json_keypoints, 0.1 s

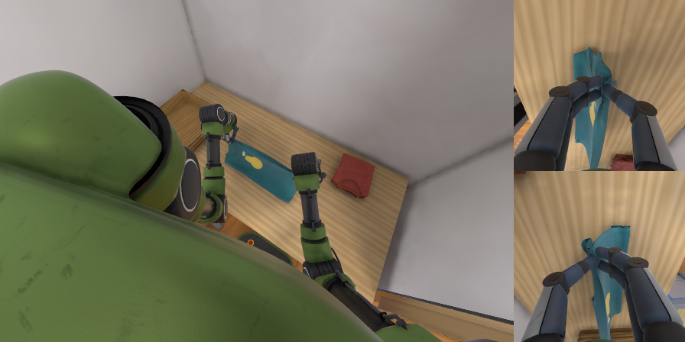R 464 57 153, 0 0 -100, -100 0 0, 0, tips 0 -10 145, 12 3 146, -12 3 146. L 466 436 151, 0 0 -100, 100 -1 0, 0, tips 0 11 145, 12 -4 146, -12 -4 146. Base. Camera 86 36 857, 38 25 -89, 55 -84 0
{"right": {"points": [463.7, 56.4, 272.6, 473.8, 56.5, 152.6, 453.8, 56.6, 152.5], "thumb": [0.0, -10.1, 144.8], "index": [11.5, 3.0, 146.2], "middle": [-11.5, 3.1, 146.4]}, "left": {"points": [466.5, 435.9, 271.4, 476.0, 435.7, 151.4, 456.0, 435.8, 151.5], "thumb": [0.0, 11.2, 144.8], "index": [11.5, -4.1, 146.2], "middle": [-11.5, -3.9, 146.0]}, "base": [0.0, 0.0, 0.000]}

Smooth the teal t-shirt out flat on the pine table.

{"right": {"points": [444.0, 57.0, 285.9, 453.7, 56.8, 165.9, 433.7, 56.9, 165.9], "thumb": [0.0, 12.5, 132.7], "index": [11.5, -14.1, 136.9], "middle": [-11.5, -15.0, 137.0]}, "left": {"points": [446.7, 436.4, 284.4, 455.9, 436.0, 164.3, 435.9, 436.2, 164.5], "thumb": [0.0, -11.6, 132.9], "index": [11.5, 14.5, 136.7], "middle": [-11.5, 12.6, 137.4]}, "base": [0.1, 0.0, 0.000]}
